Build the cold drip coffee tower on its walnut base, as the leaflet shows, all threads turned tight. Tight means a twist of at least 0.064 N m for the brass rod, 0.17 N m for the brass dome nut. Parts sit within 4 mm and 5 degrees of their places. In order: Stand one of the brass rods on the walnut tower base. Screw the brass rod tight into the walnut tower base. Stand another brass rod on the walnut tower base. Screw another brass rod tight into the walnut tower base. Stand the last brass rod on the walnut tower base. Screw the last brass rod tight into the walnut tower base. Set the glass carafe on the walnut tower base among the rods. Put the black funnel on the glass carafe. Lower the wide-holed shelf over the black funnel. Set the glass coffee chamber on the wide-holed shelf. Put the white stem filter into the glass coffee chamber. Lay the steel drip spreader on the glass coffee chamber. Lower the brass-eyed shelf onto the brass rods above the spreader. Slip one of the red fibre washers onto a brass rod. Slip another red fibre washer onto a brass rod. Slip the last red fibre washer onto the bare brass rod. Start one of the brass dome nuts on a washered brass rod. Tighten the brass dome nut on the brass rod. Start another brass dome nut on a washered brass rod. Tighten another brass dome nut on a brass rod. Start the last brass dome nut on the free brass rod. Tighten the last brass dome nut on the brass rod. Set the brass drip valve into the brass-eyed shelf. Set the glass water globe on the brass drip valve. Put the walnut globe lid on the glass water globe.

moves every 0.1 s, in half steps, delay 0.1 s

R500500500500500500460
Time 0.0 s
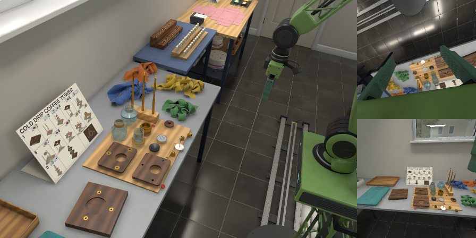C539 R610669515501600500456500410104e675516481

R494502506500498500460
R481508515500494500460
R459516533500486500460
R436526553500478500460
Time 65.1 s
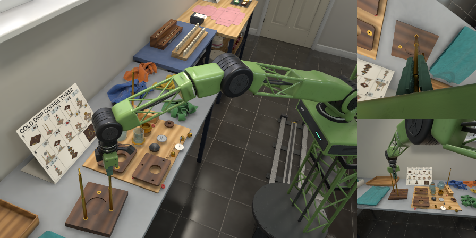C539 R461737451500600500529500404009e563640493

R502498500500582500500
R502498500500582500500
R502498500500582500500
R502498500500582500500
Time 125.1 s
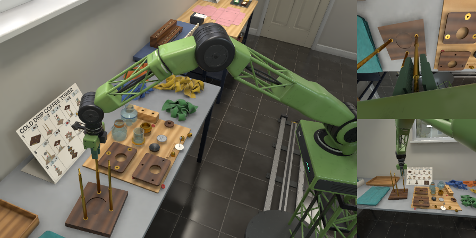C539 R444737472500600500510500599017e540610483

hold
hold
R500498500500518500500
R500498500500550500500
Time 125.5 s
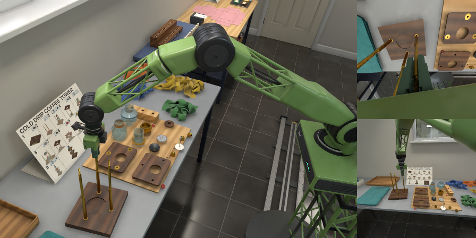C539 R444737472500600500510500599009e540611483

R500498500500574500500
R500498500500582500500
R500498500500582500500
R500498500500580500500
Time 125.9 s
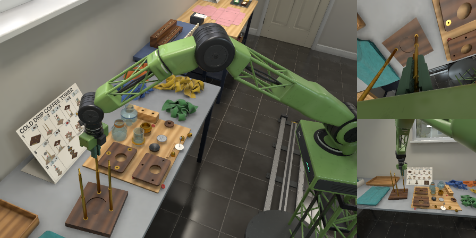C539 R444737472500600500555500583009e540611483

R500498500500580500500
R500498500500582500500
R500498500500582500500
R500498500500582500500
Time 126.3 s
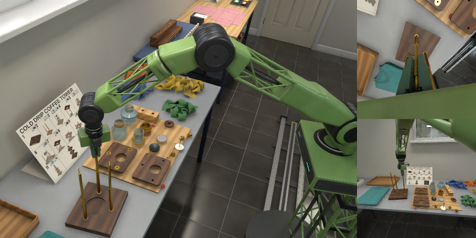C539 R444737472500600500593500537009e540611483

R500498500500582500500
R500498500500580500500
R500498500500580500500
R500498500500582500500
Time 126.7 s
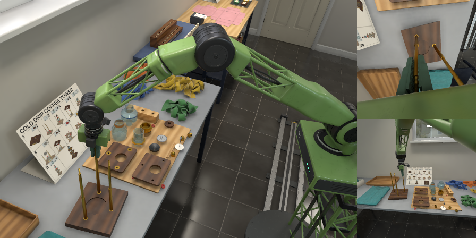C539 R444737472500600500597500476009e540611483

R500498500500582500500
R500498500500582500500
R500498500500582500500
R500498500500580500500
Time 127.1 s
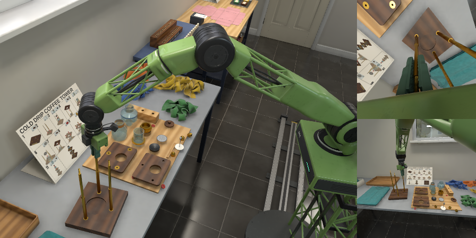C539 R444737472500600500565500424009e540611483

R500498500500580500500
R500498500500582500500
R500498500500582500500
R500498500500582500500
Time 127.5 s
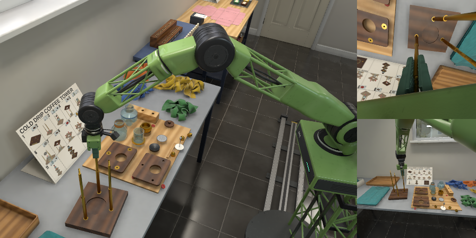C539 R444737472500600500510500400009e540611483

R500498500500580500500
R500498500500580500500
R500498500500582500500
R500498500500582500500
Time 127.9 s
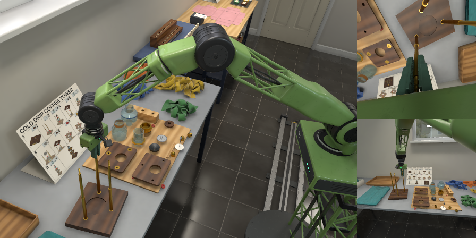C539 R444737472500600500458500409009e540611483

R500498500500582500500
R500498500500582500500
R500498500500580500500
R500498500500580500500
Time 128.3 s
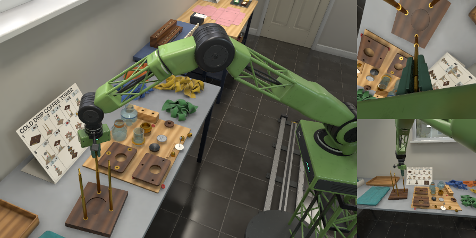C539 R444737472500600500413500451009e540611483

R500498500500582500500
R500498500500582500500
R500498500500582500500
R500498500500582500500
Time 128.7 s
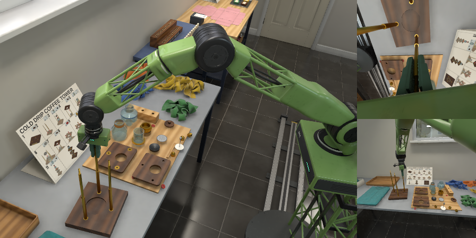C539 R444737472500600500402500518009e540611483

R500498500500580500500
R500498500500580500500
R500498500500582500500
R500498500500582500500
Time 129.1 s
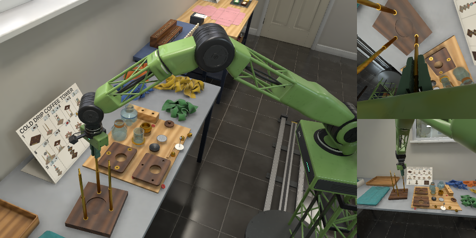C539 R444737472500600500430500571009e540611483

R500498500500562500500
R500498500500530500500
hold
hold
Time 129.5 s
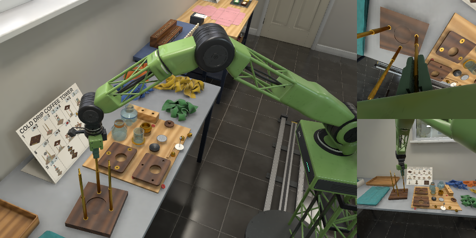C539 R444737472500600500467500594009e540611483

hold
hold
R502498500
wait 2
R502496500500500500510
R502496500500500500508
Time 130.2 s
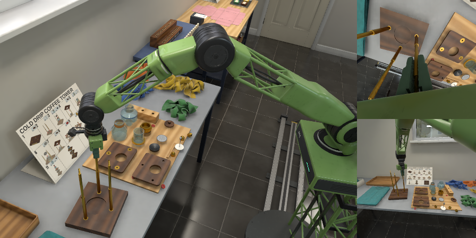C539 R444737472500600500467500594009e540611483

hold
hold
R500502500500494500500
R500500500500466500500
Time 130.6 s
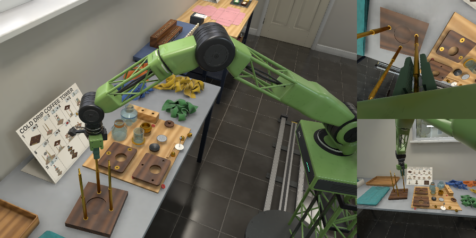C539 R444737472500600500466500594017e541610483

R500500500500436500500
R500500500500422500500
R500500500500420500500
R500500500500418500500
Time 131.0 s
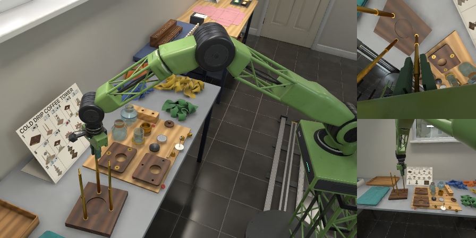C539 R444737472500600500427500569017e541610483

R500500500500418500500
R500500500500418500500
R500500500500418500500
R498500500500420500500
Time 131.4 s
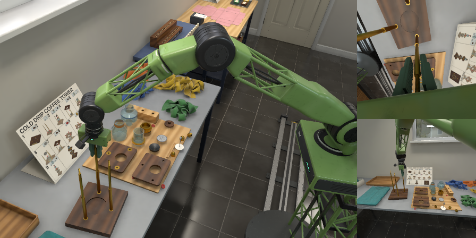C539 R444737472500600500402500521017e541610483

R500500500500420500500
R500500500500418500500
R500500500500418500500
R500500500500420500500
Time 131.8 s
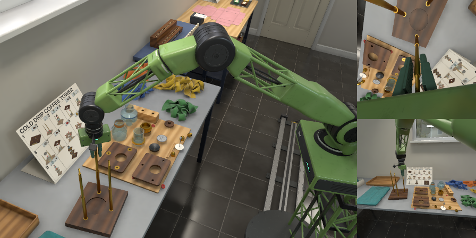C539 R444737472500600500411500454017e541610483

R500500500500420500500
R500500500500418500500
R500500500500418500500
R500500500500418500500
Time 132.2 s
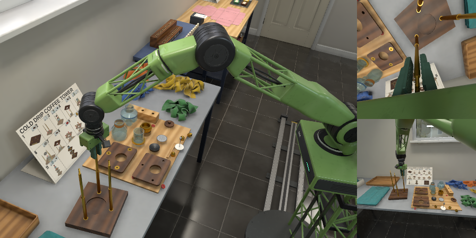C539 R444737472500600500454500411017e541610483

R500500500500418500500
R500500500500420500500
R500500500500420500500
R500500500500418500500
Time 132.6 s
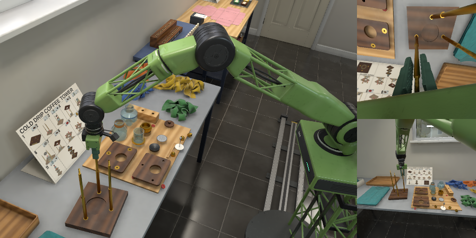C539 R444737472500600500506500400017e541610483

R500500500500418500500
R500500500500418500500
R500500500500420500500
R500500500500420500500
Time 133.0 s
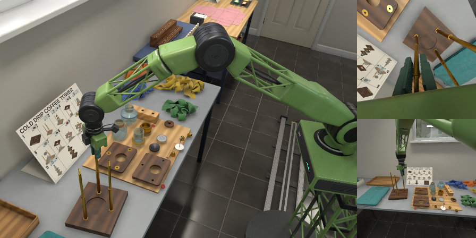C539 R444737472500600500569500427017e541610483

R500500500500418500500
R500500500500418500500
R500500500500418500500
R500500500500418500500
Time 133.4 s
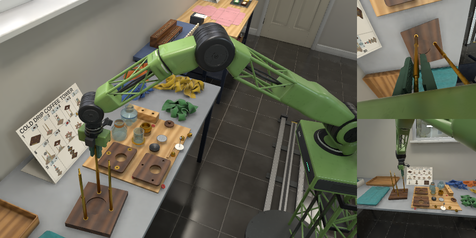C539 R444737472500600500598500480017e541610483

R500500500500420502500
R500500500500420502500
R500498500500418500500
R500500500500418500500
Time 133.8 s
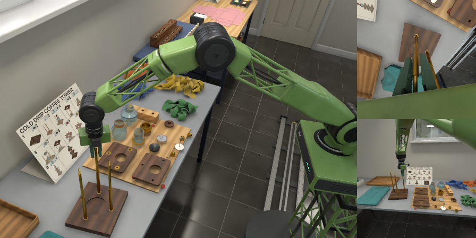C539 R444737472500600500594500533017e541610483

R500500500500420500500
R500500500500420500500
R500500500500418500500
R500500500500418500500
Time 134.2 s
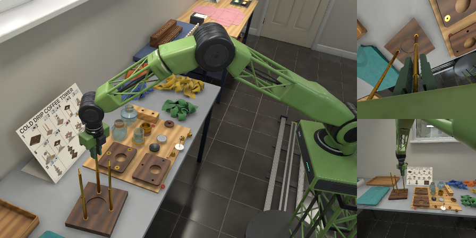C539 R444737472500600500552500586017e541610483

R500500500500424500500
R500500500500452500500
hold
hold
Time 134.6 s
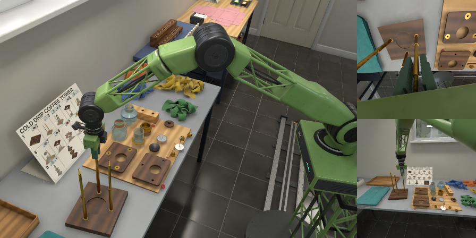C539 R444737472500600500510500600017e541610483

R500500500500502500483
hold
hold
hold
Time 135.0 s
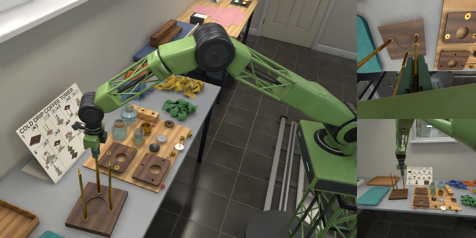C539 R444737472500600500510500599010e541610483

R500500500500504500500
R500500500500534500500
R500500500500566500500
R500500502500578500500
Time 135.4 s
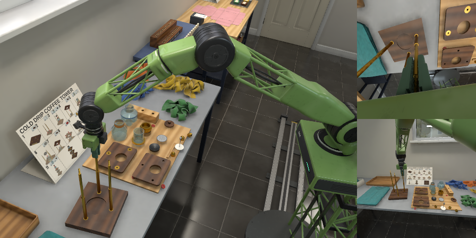C539 R444737472500600500521500598009e541610483

R500500502500580500500
R500500502500582500500
R500500502500582500500
R500500502500582500500
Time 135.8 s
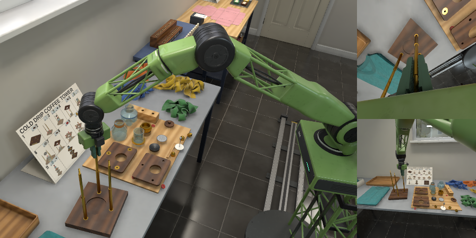C539 R444737472500600500573500569009e541610483

R500500502500580500500
R500500502500580500500
R502500502500582500500
R502500502500582500500
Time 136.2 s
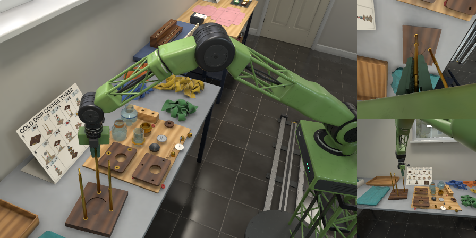C539 R444737472500600500600500507009e541610483

R502500502500582500500
R502500502500582500500
R502500502500580500500
R502500502500580500500
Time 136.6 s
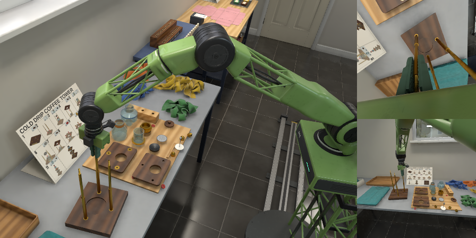C539 R444737472500600500585500448009e541610483

R502500502500582500500
R502500502500582500500
R504500502500582500500
R504500502500582500500
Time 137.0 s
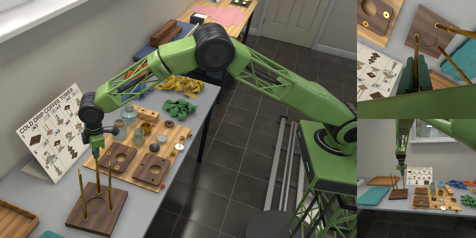C539 R444737472500600500546500411009e541610483

R504500502500580498500
R504500502500580498500
R504500500500582500500
R504500500500582500500
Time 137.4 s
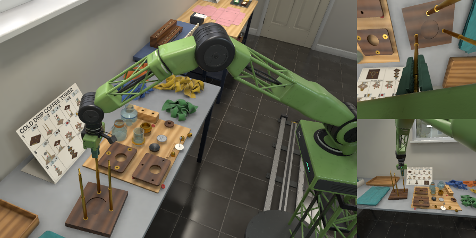C539 R444737472500600500487500401009e541610483

R504500500498582500500
R502500500498582500500
R502500500498580500500
R502500500498580500500
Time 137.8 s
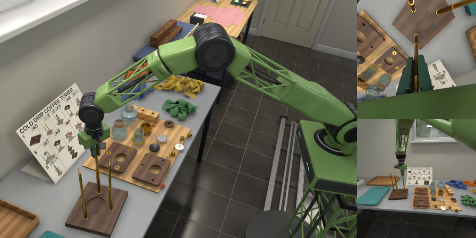C539 R444737472500600500426500432009e541610483

R502500500498582500500
R502500500498582500500
R502500498498580500500
R502500498498580500500
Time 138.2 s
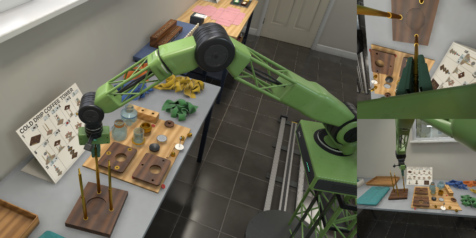C539 R444737472500600500401500487009e541610483

R502500498498582500500
R500500500498582500500
R500500500498582500500
R500500500498582500500
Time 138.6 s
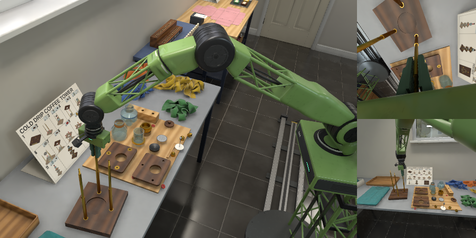C539 R444737472500600500412500547009e540611483

R500500498500580500500
R500500498500580500500
R500500500498576500500
R500500500500548500500
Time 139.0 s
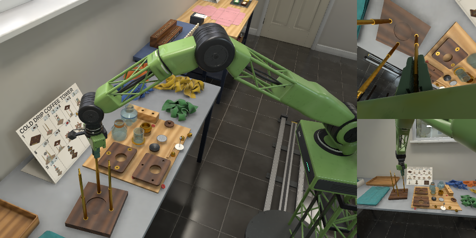C539 R444737472500600500448500585009e540611483

hold
hold
hold
R500500500500500500510
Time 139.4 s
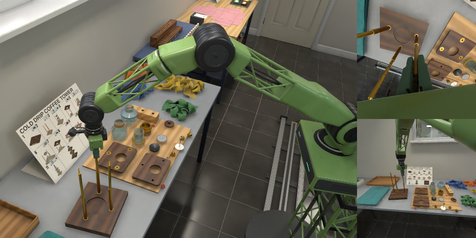C539 R444737472500600500467500594009e540611483

R500500500500500500508
hold
hold
R500500500500494500500
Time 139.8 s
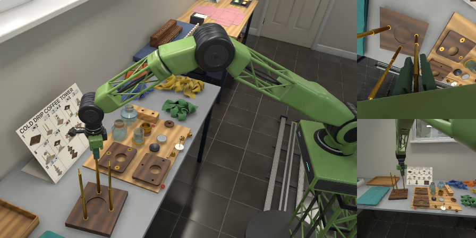C539 R444737472500600500467500594017e540611483

R500500500500466500500
R500500500500436500500
R500500500500422500500
R500500500498418500500
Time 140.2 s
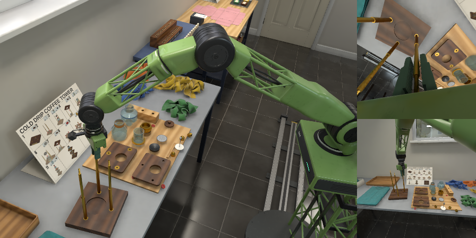C539 R444737472500600500445500583017e540611483

R500500500498418500500
R500500500500420502500
R500500500500420502500
R500498500500418500500
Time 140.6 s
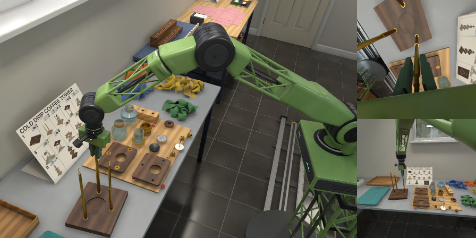C539 R444737472500600500404500529017e541610483

R500500502500418500500
R500500500500418500500
R500500500500418500500
R500500500500420500500
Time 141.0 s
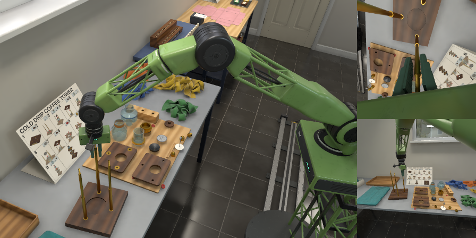C539 R444737472500600500403500475017e541610483

R500500500500420500500
R500500500500418500500
R500500500500418500500
R500500500500420500500
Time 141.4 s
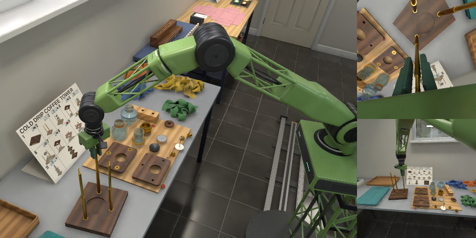C539 R444737472500600500441500419017e541610483

R500500500500420500500
R500500500500418500500
R500500500500418500500
R500498500500418502500
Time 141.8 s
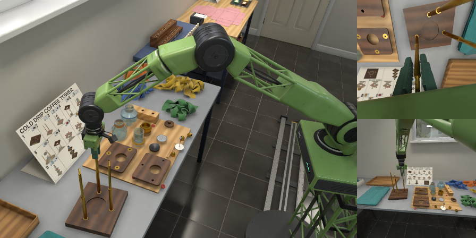C539 R444737472500600500498500400017e540610483

R500500500500418502500
R500500500500420500500
R500500500500420500500
R500502500500418500500
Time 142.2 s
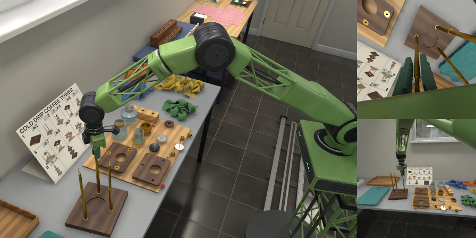C539 R444737472500600500556500417017e541610483

R500500500500418500500
R498500500500418500500
R500500500500420500500
R500500500500420500500
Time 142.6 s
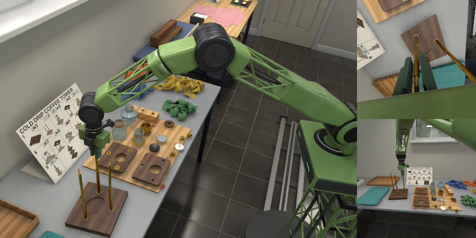C539 R444737472500600500594500465017e540610483

R500500500500418500500
R500500500500418502500
R500500500500418502500
R500498500500418500500
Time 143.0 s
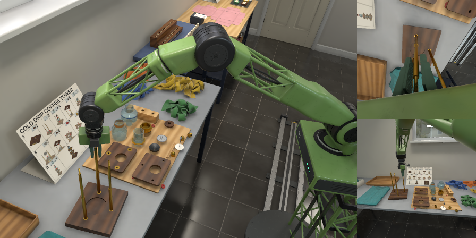C539 R444737472500600500597500526017e541610483

R500500500500420500500
R500500500500420500500
R500500500500418500500
R500502500500418500500
